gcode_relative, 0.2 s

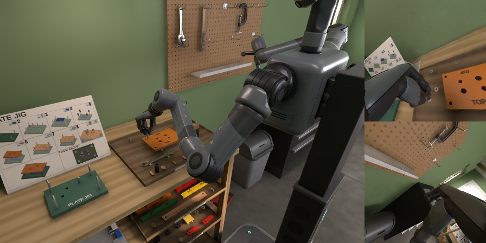R 474 -470 306, -5 -36 -93, 49 -82 29, 96, tips 17 -13 122, 29 106 123, 6 107 125, -18 107 121. L 543 333 128, 0 0 -100, -93 -37 0, 0, tips 17 -38 123, 24 -52 125, 6 -56 124, -14 -43 57. Base. Camera -226 828 687, 64 -59 -49, -67 -74 1

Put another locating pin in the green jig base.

T2 G91 G1 X-3.0 Y46.3 Z1.9 A0.0 B0.0 C2.1 S0.2
